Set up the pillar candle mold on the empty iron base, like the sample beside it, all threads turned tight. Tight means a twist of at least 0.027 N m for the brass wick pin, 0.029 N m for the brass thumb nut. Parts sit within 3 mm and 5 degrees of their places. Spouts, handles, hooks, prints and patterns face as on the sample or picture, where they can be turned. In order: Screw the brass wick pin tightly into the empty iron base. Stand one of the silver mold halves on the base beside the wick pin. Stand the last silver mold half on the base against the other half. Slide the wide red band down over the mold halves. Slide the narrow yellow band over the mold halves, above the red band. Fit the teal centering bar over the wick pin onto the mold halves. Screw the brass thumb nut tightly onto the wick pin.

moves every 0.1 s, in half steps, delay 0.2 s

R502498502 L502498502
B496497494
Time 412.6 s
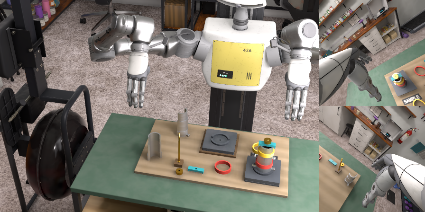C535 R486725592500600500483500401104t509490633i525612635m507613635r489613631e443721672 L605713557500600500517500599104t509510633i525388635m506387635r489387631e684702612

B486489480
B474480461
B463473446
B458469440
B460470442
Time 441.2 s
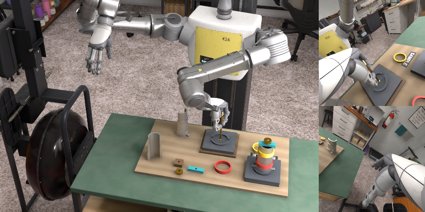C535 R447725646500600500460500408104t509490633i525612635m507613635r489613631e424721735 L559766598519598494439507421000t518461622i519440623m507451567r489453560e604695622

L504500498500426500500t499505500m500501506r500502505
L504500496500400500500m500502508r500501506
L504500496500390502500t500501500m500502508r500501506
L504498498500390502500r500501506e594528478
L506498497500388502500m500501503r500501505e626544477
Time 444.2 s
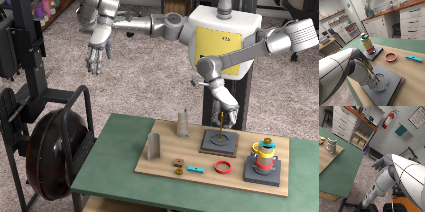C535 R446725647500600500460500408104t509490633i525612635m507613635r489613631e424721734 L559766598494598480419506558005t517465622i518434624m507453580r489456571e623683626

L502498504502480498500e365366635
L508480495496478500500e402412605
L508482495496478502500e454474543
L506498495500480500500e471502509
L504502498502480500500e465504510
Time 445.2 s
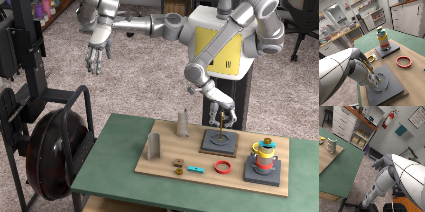C535 R447725647500600500460500408104t509490633i525612635m507613635r489613631e424721735 L559765598502598480403507524005t517465622i518434624m507453580r489456571e592662651

L502500500500492500500t501496500i501505500e480508504
L502498502500496500500t501496500i500505500e488506501
Lt501496500i500505500
L504498502t500501500i500502500
Lt500497499i501504498
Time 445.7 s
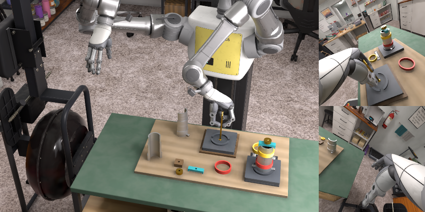C535 R447725647500600500460500408104t509490633i525612635m507613635r489613631e424721734 L559765598503598480402507517000t518460622i519440624m507453580r489456571e588662652

Lt501493497i502507495m500500497r500500497
Lt501489495i502509494
L504500500t501489496m500500496r500500497
Lt501490497m500500497r500500497
Lt501490497i501508496m500500497r500500497
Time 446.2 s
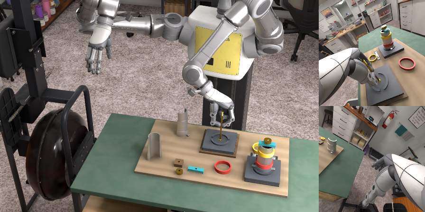C535 R447725647500600500460500408104t509490633i525612635m507613635r489613631e424721734 L559766598503598480402507517000t518459621i520442623m507453576r489456568e588663652

Lt501490496m500500497r500500497
Lt501490496m500500497r500499497
L506498499500520500500
L508498497500562500500t501490496m500500497r500499497
L510498499500596500500e599476482
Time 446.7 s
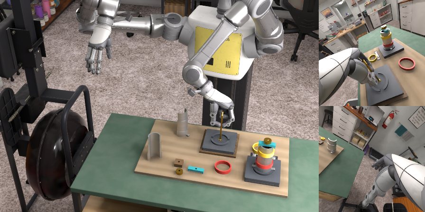C535 R447725647500600500460500408104t509490633i525612635m507613635r489613631e424721734 L559766598503598480403507521000t518459622i520442623m507453572r489455563e589662653

L510500499500612500500e660506433
L508502499502616502500t501489496m500499498r500499499e704552398
L506502499502616504500e722594396
L506500499500614504500e717620419
L506498497498614504500
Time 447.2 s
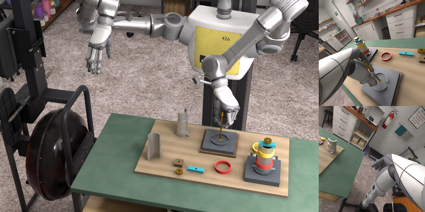C535 R447725646500600500460500408104t509490633i525612635m507613635r489613631e424721734 L560766598487598487459506591000t518459621i520442623m507452568r489454561e629668638

L506498497498614504500
L504498498500612502500
L504500498500600502500t501491497i501510495m500499500r500499500e579544510
L504498500500574504500
L504498500500554504500
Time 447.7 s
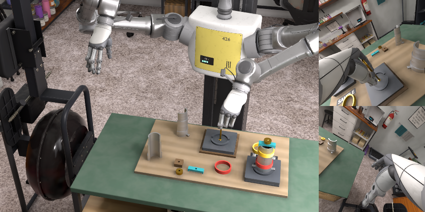C535 R447725647500600500460500408104t509490633i525612635m507613635r489613631e423721735 L560766597482598504552506585000t518457621i519441623m507452568r489454560e664685635

L502500502500544502500
L502500502500542502500
L504500500500540502500e461456510
R502498502 L504498498498540502500t500493497e472480499
L502498500498540500500
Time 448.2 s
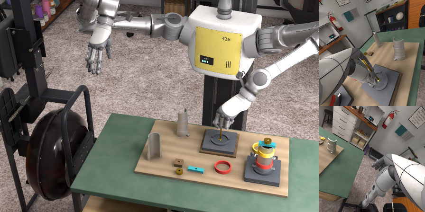C535 R447725647500600500460500408104t509490633i525612635m507613635r489613631e424721735 L560766597484598512582506557000t519457621i519440623m507451568r489453560e662680638

L502500502500540500500t500492497
L504500502502540500500t500492497
L504498502502542500500t500492497
L502500502500552500500t500493497
L500500502500578500500t500493497e460570448
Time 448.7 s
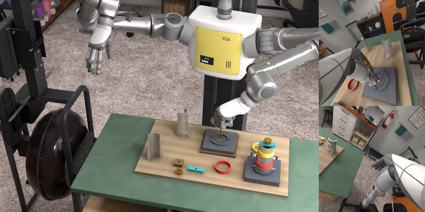C535 R447725646500600500460500408104t509490633i525612635m507613635r489613631e424721735 L559766597489598517597506524000t518457621i519440624m507451568r489453560e664692631

L500500502502602500500t500493497
L498500502502612500500t500493497e401566438
L498500504502614500500t500493497
L501498506502614500500t500493497e371544457
L501500506502614500500t500493497
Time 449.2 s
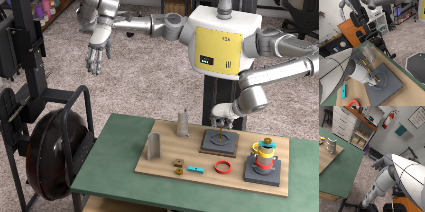C535 R447725646500600500460500408104t509490633i525612635m507613635r489613631e423721735 L559766597505598519582506444000t518457621i519440624m507451568r489453560e647707618

L501500506500614498500t500492497e365522482
L503500506500612498500t500493498i502510495e375508495
L503498508500612496500t500492497i502511494e386488508
L505498508498614498500t500492497e396448523
L505500506498614498500t500491496i502510495e407420538
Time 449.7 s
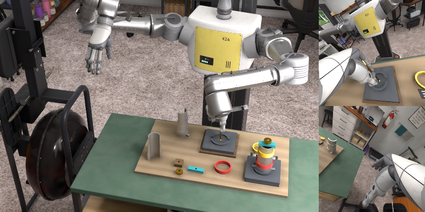C535 R447725647500600500460500408104t509490633i525612635m507613635r489613631e424721735 L559766598518598507496507400000t518458622i519441623m507451568r489453560e618711614

L507498505498596498500t500494498i501506497e433432535
L506498503500552498500t500499500i500501500e462464522
Lt500500501i500499500
L504498500500498500500t500500499e486494505
L504500502498494500500t500500499i500499500e486494505
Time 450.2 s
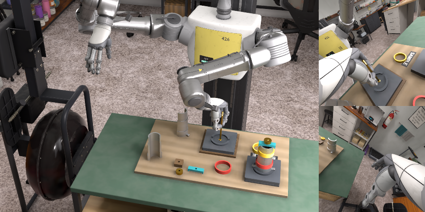C535 R447725647500600500460500408104t509490633i525612635m507613635r489613631e424721734 L559766598519598494437507422000t518460622i519441623m507451568r489453560e605697621

L502498502498490500500t500501500i500498500e490498503
L502498502500474500500t499504500i499496500
L502498498500438502500t499505500i499494500m500501505r500502504
L504500496500406502500m500502508r500501505
L504500496500392502500t500501500m500502508r500501506
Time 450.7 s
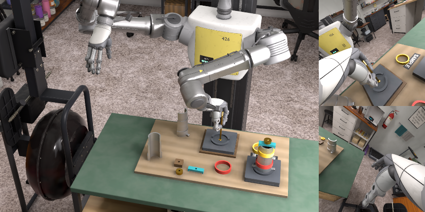C535 R447725647500600500460500408104t509490633i525612635m507613635r489613631e424721735 L559766598521598498456507410004t517464622i519436623m507452569r489454562e605697621

L504500498500388500500m500500503r500501506e580522479
L504498498500388500500m499500502e614538478
L506498497500388502500m499500502r500502503e641552481
L508498497500388504500r500501502e650554492
L508496497500388504500m500500503e644530511
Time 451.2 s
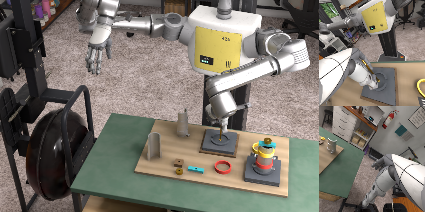C535 R447725647500600500460500408104t509490633i525612635m507613635r489613631e423721735 L559766598515598515549506413005t517465622i518434623m507454577r489456570e629703617

L508496499500388504500e630492533
L506494501498388502500m500499502e614462548
L506496501498388502500e590442557
L506496501498398504500
L504496504498424504500
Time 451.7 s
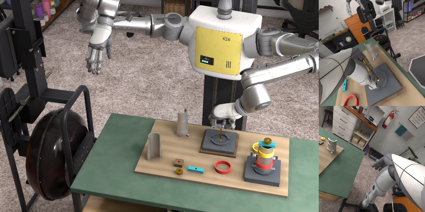C535 R447725647500600500460500408104t509490633i525612635m507613635r489613631e423721735 L560766597497598520600505493006t517465622i518433624m507453580r489456571e659699626

L503496506498448502500e506440536
L500498502498458502500
L502498502498460502500
L504496504498460500500e471436531
L503496506498462500500e488468519
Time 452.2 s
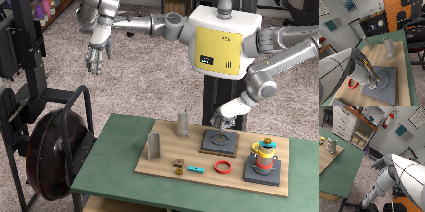C535 R447725646500600500460500408104t509490633i525612635m507613635r489613631e424721735 L560766597486598515590506544006t517465622i518433624m507453580r489456571e662682636

L501500508500464500500
L503502506500462502500e538554482
L504498502498462502500e538560478
L504496500498462502500
L500496502500458500500
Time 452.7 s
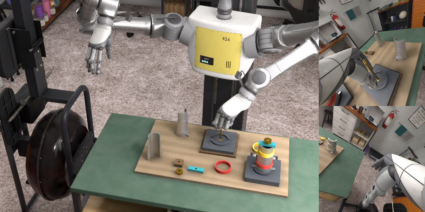C535 R447725646500600500460500408104t509490633i525612635m507613635r489613631e424721734 L560766597482598509570506571006t517465622i518433624m507453580r489456571e666685637

L500498504500434500500
L501500506500408500500
L501500506498392500500e403470472
L499498508498390500500
L497498508500390498500e352448487
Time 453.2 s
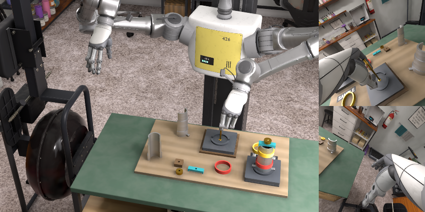C535 R447725646500600500460500408104t509490633i525612635m507613635r489613631e424721734 L560766597480598496512506599006t517465622i518433624m507453580r489456571e657686632

L499498506500390498500e345454496
L499498506500388496500
L499498506502392496500e360480507
L497502508504416496500e371464532
L499502506502442496500e360422585
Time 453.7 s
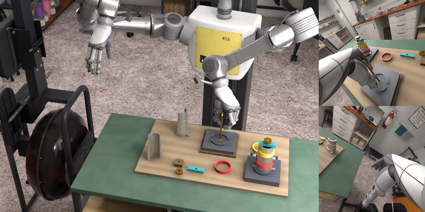C535 R447725647500600500460500408104t509490633i525612635m507613635r489613631e424721734 L560766598491598481425506566006t517465622i518433624m507453580r489456571e623677630

L502496504500454498500e364420603
L502488502498458500500e386452586
L502494500500458500500e408484558
L502498498500466500500t500497500i500504500e431500535
L500498500500478500500t501496500e454506519
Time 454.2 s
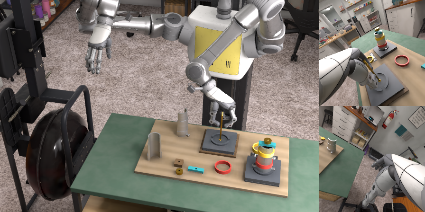C535 R447725647500600500460500408104t509490633i525612635m507613635r489613631e424721734 L560766598501598480404507527006t517465622i518433624m507453580r489456571e594662650

L502498502500488500500t501496500i501505500
Lt501496500i501505500
Lt501496500i501505500
Lt500501500i500505500
L502500502500502500500i500505500
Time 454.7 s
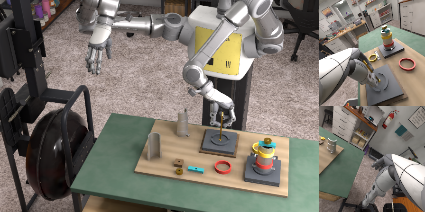C535 R447725647500600500460500408104t509490633i525612635m507613635r489613631e424721734 L560766598503598480402506516000t518461622i520440624m507453580r489456571e588663652

L506500499500532500500t501494498i501505497m500500499r500500499
L508498497500576500500t502485495i503512492m500500497r500500497
L508500499500604500500t502478491i504518487m500500496e615482470
L508500501500612500500t502478490i502516489r500500497e675520419
L508502501502614502500t502479490i501517489m500500497r500500497e712566391
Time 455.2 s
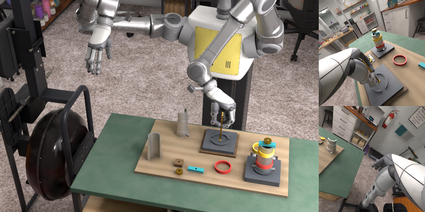C535 R446725647500600500460500408104t509490633i525612635m507613635r489613631e424721734 L559766598496598481418508557000t518459622i523444623m507453577r489456569e600659652

L508502501500614504500t502479491m500500497r500500497e723604398
L508500499500614504500t502480491m500500497r500500497e710618430
L508500499498614502500t502480491m500500497r500499497
L508500497498612502500t502480491m500500497r500499497
L506502497500612502500t502480491m500500497r500499497e610560509
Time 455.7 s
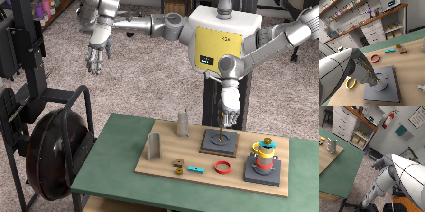C535 R447725646500600500460500408104t509490633i525612635m507613635r489613631e423721735 L559766597482598495505506600000t518459622i520443623m507453573r489456564e651679633

L506500497500592502500t502480491m500500497r500499498
L506500497500566504500t502480491m500499498
L506500499500546504500t502481491m500499498r500498499
L506502499500540502500t502480491m500499499
L506502499500538500500t502481491
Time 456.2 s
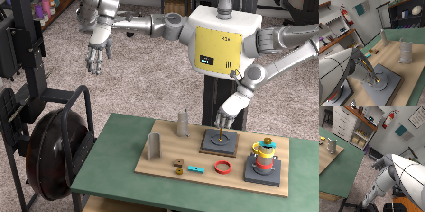C535 R447725647500600500460500408104t509490633i525612635m507613635r489613631e423721735 L559766598482598509570506571000t518458622i519442623m507452568r489454561e665685636

L506500497500538500500t502481491e461460508
L506500495498538500500t502481491
L506500497498538502500t502481491
L506502497500538502500t502480490
L506502497502538500500t502480490
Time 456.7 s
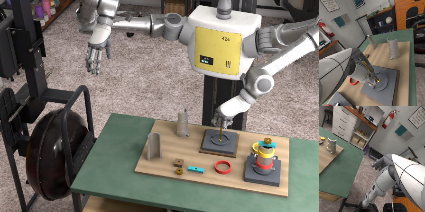C535 R446725647500600500460500408104t509490633i525612635m507613635r489613631e424721734 L559766598486598514590507543000t518458622i519442623m507452568r489453560e662682636

L504500498502540500500t502481491i504519489
L504500498502550500500t502481491e488560461
L504502498502576500500t502480490i504519488
L502500498502600502500t502481491i504519489e431574439
L500500500502612502500t502481490i504519488
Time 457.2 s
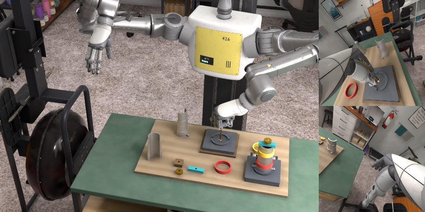C535 R447725647500600500460500408104t509490633i525612635m507613635r489613631e424721735 L559766598495598518600505499000t518458622i519442623m507452568r489453560e661698627

L498500500502614502500t502481491i504519489e382556446
L500500502502614500500t502481490
L500500504502614500500t502481490e366538468
L500500504502614498500t502481490e367526482
L500500504502614498500t502481491e373514493
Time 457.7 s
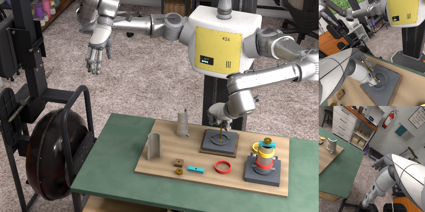C535 R447725646500600500460500408104t509490633i525612635m507613635r489613631e424721735 L559766598512598515554506416000t518458622i519442623m507452568r489453560e635711615

L501500506502614498500t501481490i504519488e384494504
L501500506502616498500t501481490e390448526
L503500508502616498500t501480490e403422538
L503500508500598498500t502480491e433436533
L503500506502556498500t502480491e464472518
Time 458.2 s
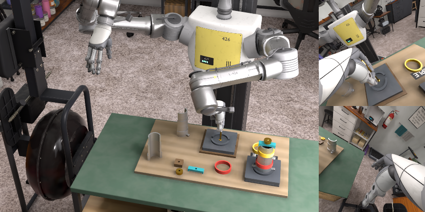C535 R447725647500600500460500408104t509490633i525612635m507613635r489613631e424721735 L559766598519598497457506410000t518458622i520442623m507452568r489453560e609702618

L502500504502520498500t502480491i504519489
Lt502480490
L502500504t502480490
Lt501483492i504518491
Lt500488499i501507501m500500501
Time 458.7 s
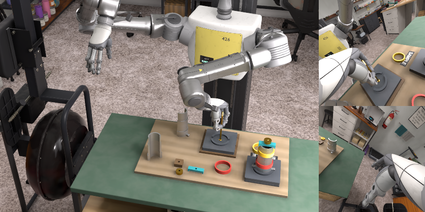C535 R447725647500600500460500408104t509490633i525612635m507613635r489613631e424721734 L559766598519598493436507423000t518458622i519442624m507452568r489453560e605698620

Lt495511512i497481513m500501505r500502502
Lt492534514i495457512r500501505
Lt491550506i497457506m500501506r500504508
Lt494534500i500472498m500500507r500503508
Lt497518497i501485497m500500507r500501506
Lt499507498i501491498
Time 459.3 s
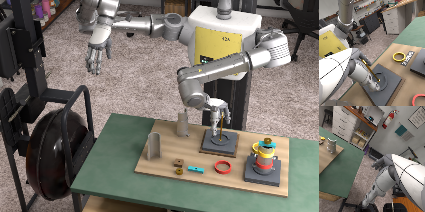C535 R447725647500600500460500408104t509490633i525612635m507613635r489613631e424721735 L559766598519598493436507423061t510502635i515396636m507453576r489457568e605698620

Lt499505499
L502494502500494500500t500502499i501500500
L502484502500482500500i500501500
L502468500500466500500
L504452498500446500500t500499501e503486506
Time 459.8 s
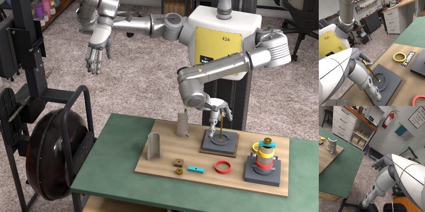C535 R447725647500600500460500408104t509490633i525612635m507613635r489613631e424721735 L559765598520598494441508420072t509510633i517389635m507453580r489456571e605698620

L502442500500432502500e509478507
L500438500498426502500e517476506
L483446510498444504500t500499500i500507501e509480507
L451468527499484510500t501496500i500510501e477490510
L420490545499522514500t501492500i500511500e443502512
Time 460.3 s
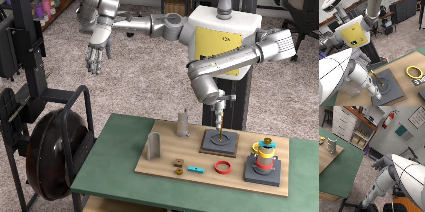C535 R447725647500600500460500408104t509490633i525612635m507613635r489613631e424721735 L558752598519598504490506401070t509509633i516391635m507453580r489456571e609691622

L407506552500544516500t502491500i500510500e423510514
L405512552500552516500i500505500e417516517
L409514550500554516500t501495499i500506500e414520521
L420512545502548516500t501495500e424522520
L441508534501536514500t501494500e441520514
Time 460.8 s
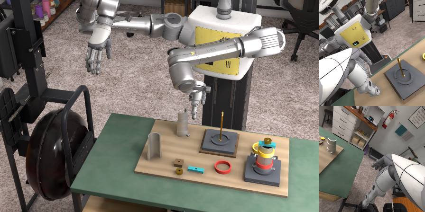C535 R446725647500600500460500408104t509490633i525612635m507613635r489613631e424721735 L534752610507600500457503410052t511498634i516406635m507453580r489456571e592693627

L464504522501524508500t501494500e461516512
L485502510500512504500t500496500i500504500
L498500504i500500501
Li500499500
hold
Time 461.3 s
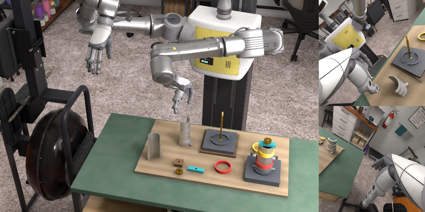C535 R447725647500600500460500408104t509490633i525612635m507613635r489613631e424721734 L524754615501600500440501420042t512490634i516410635m507453580r489456571e584695629

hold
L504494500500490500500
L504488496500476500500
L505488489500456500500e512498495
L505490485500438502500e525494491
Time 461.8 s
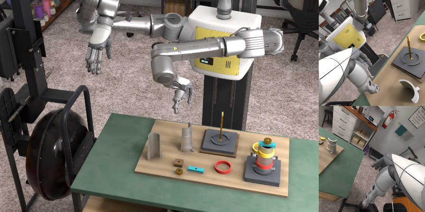C535 R447725647500600500460500408104t509490633i525612635m507613635r489613631e424721734 L524753614501600500446500416043t512490634i516409635m507453580r489456571e585695629

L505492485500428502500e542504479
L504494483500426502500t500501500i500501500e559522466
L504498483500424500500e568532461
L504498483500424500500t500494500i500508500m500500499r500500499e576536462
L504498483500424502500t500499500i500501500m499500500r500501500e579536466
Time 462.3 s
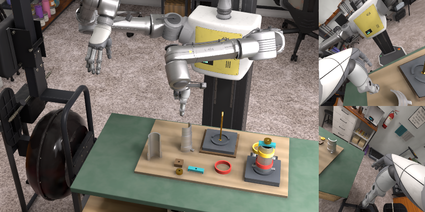C535 R447725647500600500460500408104t509490633i525612635m507613635r489613631e424721735 L524752610501600500504500400043t512490634i516409635m507453580r489456571e598696623

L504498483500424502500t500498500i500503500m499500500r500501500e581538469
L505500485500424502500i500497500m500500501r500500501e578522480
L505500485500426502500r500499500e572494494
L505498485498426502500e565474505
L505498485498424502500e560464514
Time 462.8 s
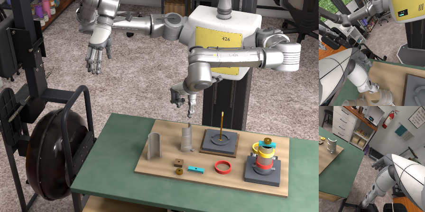C535 R447725646500600500460500408104t509490633i525612635m507613635r489613631e423721735 L525752605501600501566500425039t512487634i516411635m506453581r489457572e618700618

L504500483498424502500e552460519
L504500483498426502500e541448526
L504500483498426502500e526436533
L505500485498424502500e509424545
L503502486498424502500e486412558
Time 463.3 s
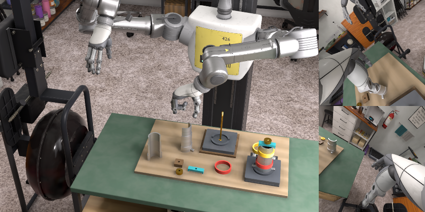C535 R447725647500600500460500408104t509490633i525612635m507613635r489613631e423721735 L525752601501600501598499482039t512487634i516411635m507453581r489456571e630687624

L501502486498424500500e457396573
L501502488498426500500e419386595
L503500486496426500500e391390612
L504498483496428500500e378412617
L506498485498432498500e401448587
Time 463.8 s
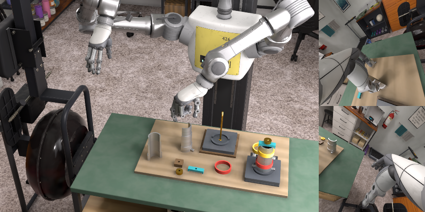C535 R447725647500600500460500408104t509490633i525612635m507613635r489613631e424721735 L525754597500600501588499547039t512487634i516411635m507453581r489456571e617661644

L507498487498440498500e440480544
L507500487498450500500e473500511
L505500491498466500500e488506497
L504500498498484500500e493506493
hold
